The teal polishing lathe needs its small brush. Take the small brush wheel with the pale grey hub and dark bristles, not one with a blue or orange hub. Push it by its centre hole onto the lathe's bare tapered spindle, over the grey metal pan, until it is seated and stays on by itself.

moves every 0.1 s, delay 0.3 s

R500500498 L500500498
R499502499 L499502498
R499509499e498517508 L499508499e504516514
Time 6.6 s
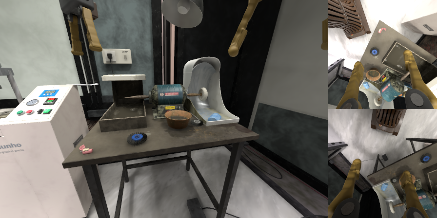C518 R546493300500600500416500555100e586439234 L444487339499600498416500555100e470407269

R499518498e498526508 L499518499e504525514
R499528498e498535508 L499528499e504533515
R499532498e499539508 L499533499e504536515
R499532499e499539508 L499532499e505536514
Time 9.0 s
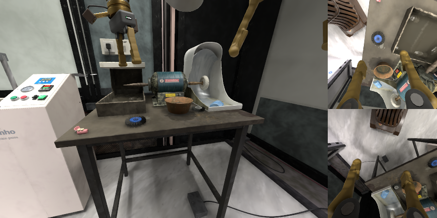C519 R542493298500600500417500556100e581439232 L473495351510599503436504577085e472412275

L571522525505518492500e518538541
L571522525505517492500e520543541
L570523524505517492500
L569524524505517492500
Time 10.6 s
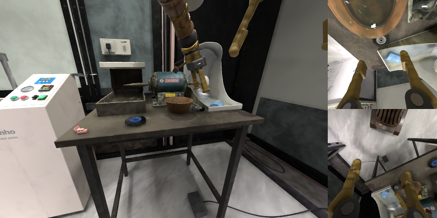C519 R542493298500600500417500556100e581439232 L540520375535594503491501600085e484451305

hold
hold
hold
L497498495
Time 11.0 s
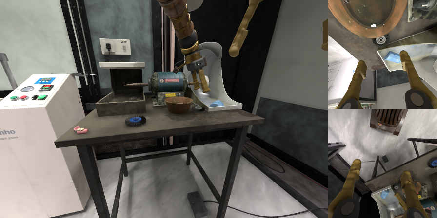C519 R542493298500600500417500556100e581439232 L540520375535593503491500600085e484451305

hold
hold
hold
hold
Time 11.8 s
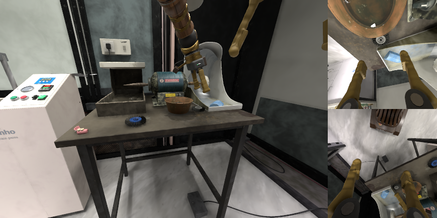C519 R542493298500600500417500556100e581439232 L541520375536593503491500600085e484451305

L496543497
L497544497501500499496
L497538496
L497530495
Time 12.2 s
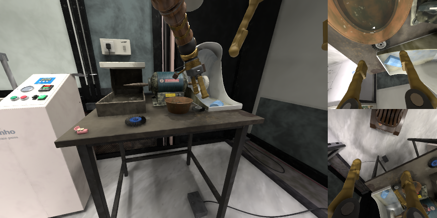C519 R542493298500600500417500556100e581439233 L540530376535594503491500600082e485456306

L496520495
L496513494
L496506495
L497502495500499500497
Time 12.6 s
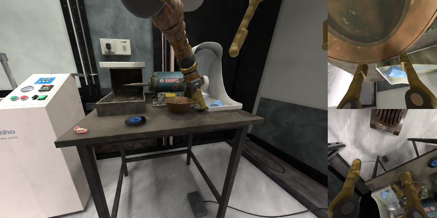C519 R542493298500600500417500556100e581439232 L540541376536593503491500600079e485462308

hold
hold
hold
hold
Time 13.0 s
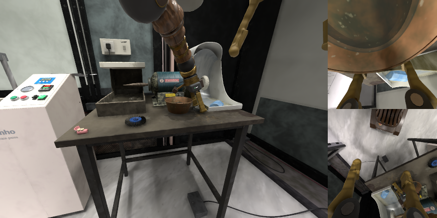C519 R542493298500600500417500556100e581439232 L540543376536593503490500600079e485464308

L496499495500500500467
hold
hold
hold
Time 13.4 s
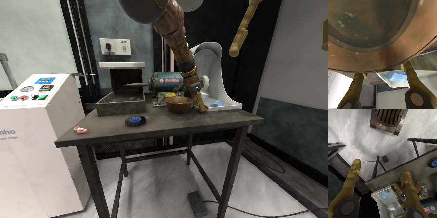C519 R542493298500600500417500556100e581439232 L540542376535593503490500600066e485464308

hold
hold
L496498494
hold
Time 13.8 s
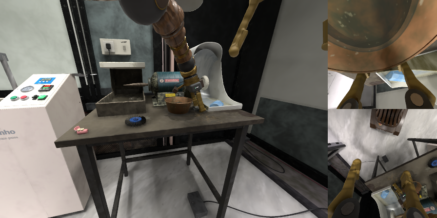C519 R542493298500600500417500556100e581439233 L540543376535594503490500600058e485464309

hold
hold
hold
L497489495
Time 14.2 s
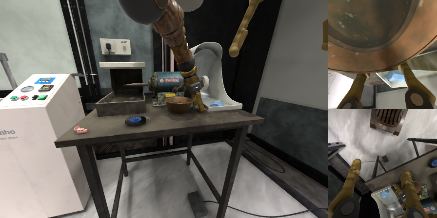C519 R542493298500600500417500556100e581439232 L540543376535594503490500600058e485464308

L497477495
L497461495
L497450494e499500501
L496449494e499501501
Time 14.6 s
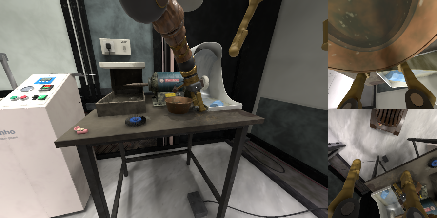C519 R542493298500600500417500556100e581439232 L540540376535594503490500600058e485462308

L496456494
L497471494
hold
hold
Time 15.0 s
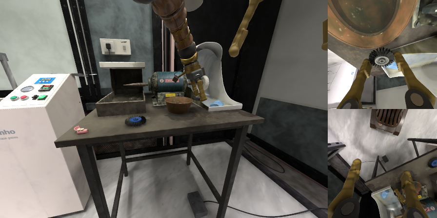C519 R542493298500600500417500556100e581439232 L540526376535594504490500600058e485455306

hold
hold
hold
L493498495499498498500
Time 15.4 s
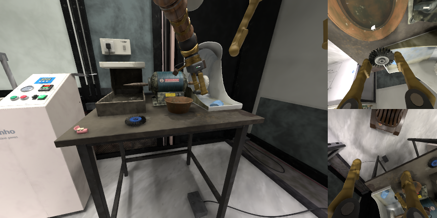C519 R542493298500600500417500556100e581438232 L540522376535594503490500600058e485453305

L488496494497496497500
L479494493494491495500
L471492491491487493500
L464491491489483491500
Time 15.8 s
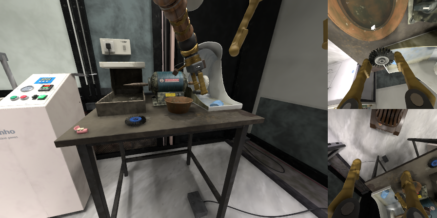C519 R542493298500600500417500556100e581438232 L539522376536593503489501599058e484452305

L460490491487481490500
L459491492486481490500
L458491493486481490500
L458492494486480490500
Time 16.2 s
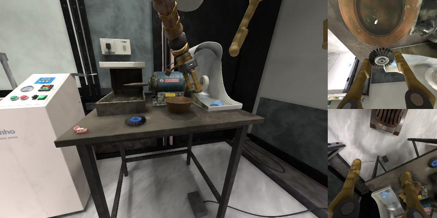C519 R542493298500600500417500556100e581438233 L530520374543590500474513596058e478443305

L458493495486480490500e474499513
L458493496486480490500
L457494497486480490500
L457494498486480490500
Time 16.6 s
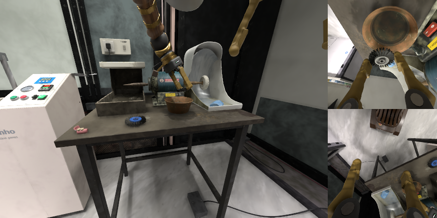C519 R542493298500600500417500556100e581438232 L518518373553585497457530585058e467436306

L457494498486480490500
L457494499486480490500
L457495499486480490500
L457495501486480490500e473510512
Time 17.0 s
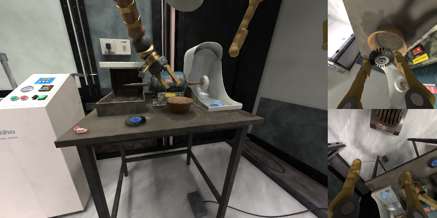C519 R542493298500600500417500556100e581439232 L505516373563578497445547569058e457432308

L457496501486480490500e475511512
L457496502487480490500e475512511
L457496503487480490500e475513511
L457497504487480490500e475514511
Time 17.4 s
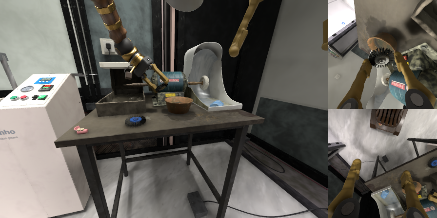C519 R542493298500600500417500556100e581439233 L492515374571571500438562548058e445430309

L458497505486481490500e476515511
L458497506486481490500e477516511
L458498507486481490500e478517510
L458498508487480490500e479518510
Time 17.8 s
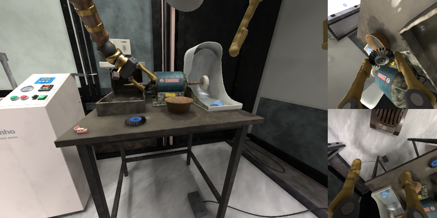C519 R542493298500600500417500556100e581438232 L479514375577563507437574524058e435430310

L458499509487480490500e480518510
L458499510487480490500e481519510
L458499512486480490500
L459499513486480490500
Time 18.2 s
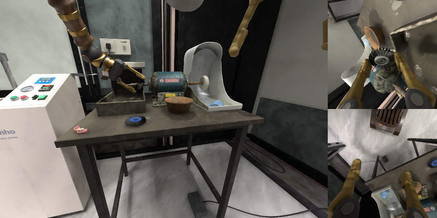C519 R542493298500600500417500556100e581439233 L466514378581556514443582500058e426433310

L460499515486480490500
L460500516487480490500
L460501518487480490500
L461502520487480490500
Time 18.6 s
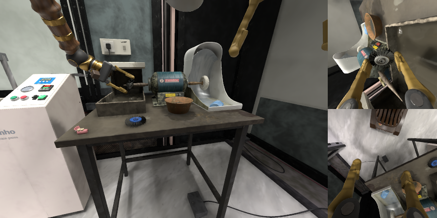C519 R542493298500600500417500556100e581439233 L454514383583550524455586476058e418436311

L463502522486480490500e494527513
L466503525486480490500e497529514
L468504527487480490500e499530515
L471504530487480490500
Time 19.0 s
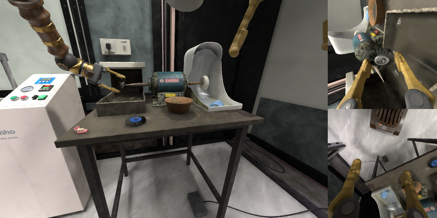C519 R542493298500600500417500556100e581439233 L442515389582546534471585456058e412441312

L473505531487480490500
L478505532487481490500
L481505532488481491500
L486504527490485493500
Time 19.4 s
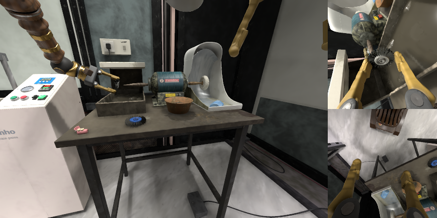C519 R542493298500600500417500556100e581439232 L433516399579543544491579439058e410448314

L490502520493488495500
L495500511496493497500
hold
hold
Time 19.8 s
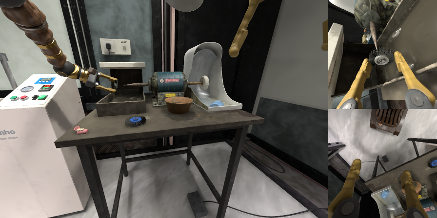C519 R542493298500600500417500556100e581439232 L428518408574542552509571430058e409455317

hold
hold
hold
hold
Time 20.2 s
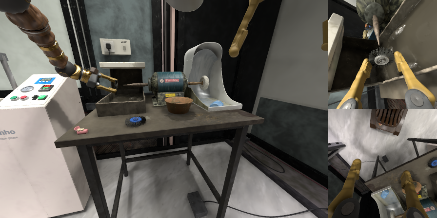C519 R542493298500600500417500556100e581439233 L427518410573542554512570429058e409455317

L502498498500502498500
L505498498501504495500
L509498499501509491500
L513498499502512488500
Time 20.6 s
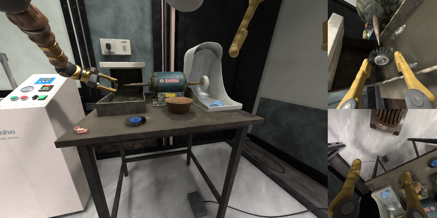C519 R542493298500600500417500556100e581439233 L428518410573542554512570429058e409456317

L515497498502514487500
L516497496502513488500
L515497495502510491500
L515497495501506494500
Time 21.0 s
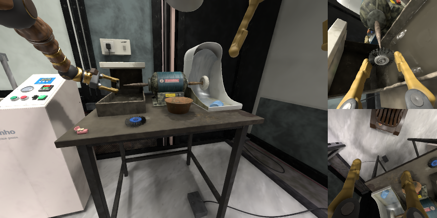C519 R542493298500600500417500556100e581439233 L431518411583533546511569429058e409467320

L515497495
L515497495
L514497495
L511497495
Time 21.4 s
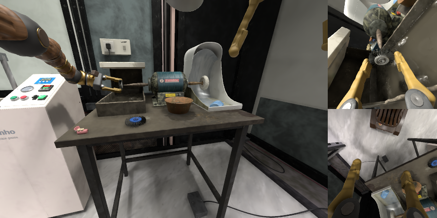C519 R542493298500600500417500556100e581439232 L435518412589526538511569429058e410478321

hold
hold
hold
hold
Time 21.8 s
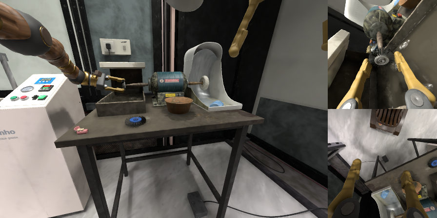C519 R542493298500600500417500556100e581439233 L439518412589525538511569429058e411476322

hold
hold
hold
hold
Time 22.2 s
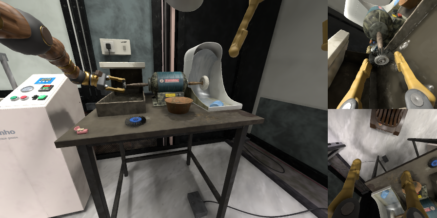C519 R542493298500600500417500556100e581439233 L439518412589525538511569429058e411476322

L502497494
L504497494
L507498495
L508498495
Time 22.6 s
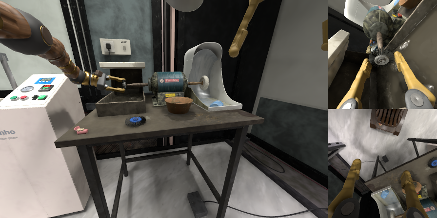C519 R542493298500600500417500556100e581439233 L439518412589525538511569429058e411476322

L508498496
L508498496
L508497496
L511497496
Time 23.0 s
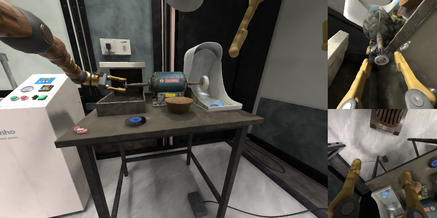C519 R542493298500600500417500556100e581439233 L441518412589525538511569429058e412475322

L513497496
L515497497
L517497497
L519497498
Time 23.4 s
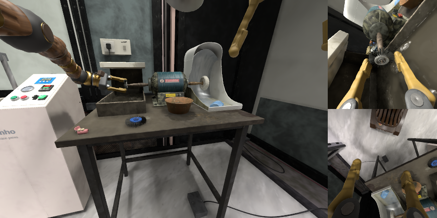C519 R542493298500600500417500556100e581439233 L441518412589526539511569429058e413474322

L521497498
L523497498
L524497499
L524497499
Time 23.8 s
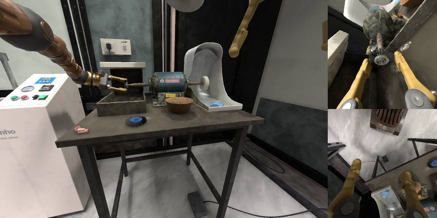C519 R542493298500600500417500556100e582439233 L442518412588525539512569429058e413474322

L524497498
L524497498
L524497498
L524497498
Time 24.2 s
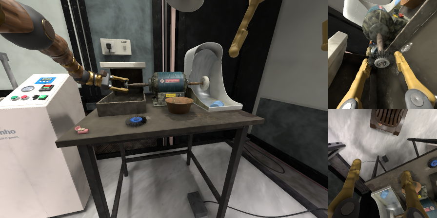C519 R542493298500600500417500556100e582439233 L444518413588525539512569429060e414473322

L525497498
R502501498 L502498495500500501500
L502497495
hold
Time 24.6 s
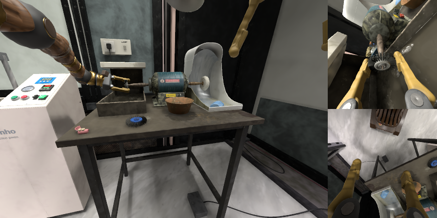C519 R542493298500600500417500556100e582439233 L446518413588526539512569429058e415472322

R500499498
hold
hold
L499497494501501500500
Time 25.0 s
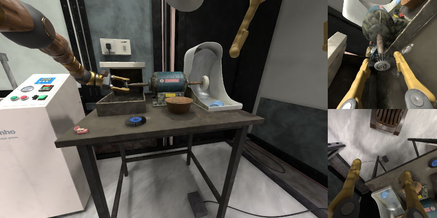C519 R542493298500600500417500556100e581439232 L445518413588526539512569429057e414472322

L497497493
hold
hold
hold
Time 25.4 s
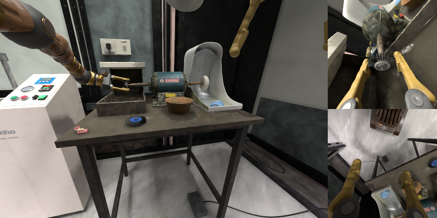C519 R542493298500600500417500556100e582439232 L445518413588525539512569429057e414473322

hold
hold
L499497494500501501530
L500497494
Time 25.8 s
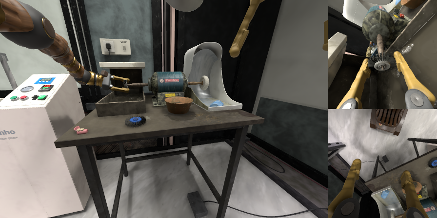C519 R542493298500600500417500556100e581439232 L445518413588525539512569429057e413473322

hold
hold
L499496493500500500500
L496494490
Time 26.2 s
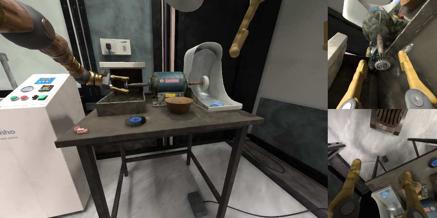C519 R542493298500600500417500556100e581439232 L445518413589526539511569429088e414473322

L490489486500499500500
L485483481500498501500
L482476473500496504500
L481469466499495506500e492443483
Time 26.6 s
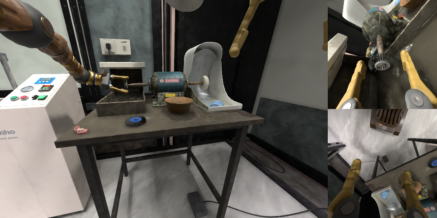C519 R542493298500600500417500556100e581439232 L444517412589526539511569429088e413470322

L481463460499493508500e495433476
L480460456498492510500e501430470
L481459455498492510500e506434467
L481461456498492510500
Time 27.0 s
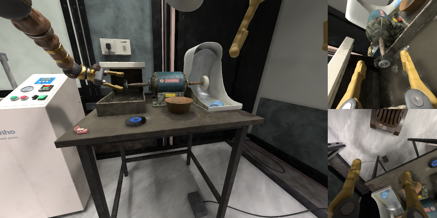C519 R542493298500600500417500556100e581439232 L439509403585530543511570429088e408452315

L484468464499493508500
L488476473499495506500
L493486484499497504500
hold
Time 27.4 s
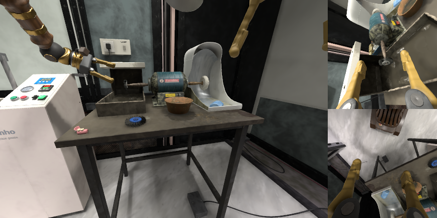C519 R542493298500600500417500556100e581439233 L433498391578538550511570429088e407431303

L498497496
hold
hold
hold
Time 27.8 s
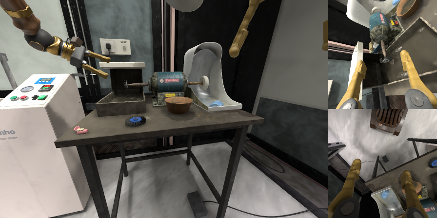C519 R542493298500600500417500556100e581439233 L431495387575541552511569429088e408426299

hold
hold
hold
hold
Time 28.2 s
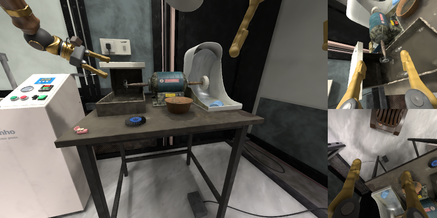C519 R542493298500600500417500556100e581439232 L431495387575542552511569429088e408426299

hold
hold
hold
hold
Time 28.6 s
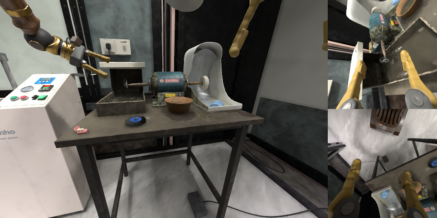C519 R542493298500600500417500556100e581439232 L431495387575542552511569429088e408426299

hold
hold
hold
hold
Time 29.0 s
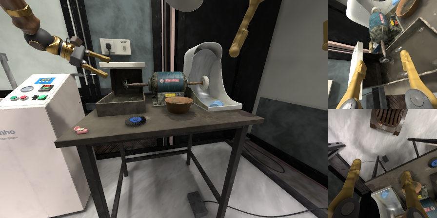C519 R542493298500600500417500556100e581439232 L431495387575542552511569429088e408426299

done
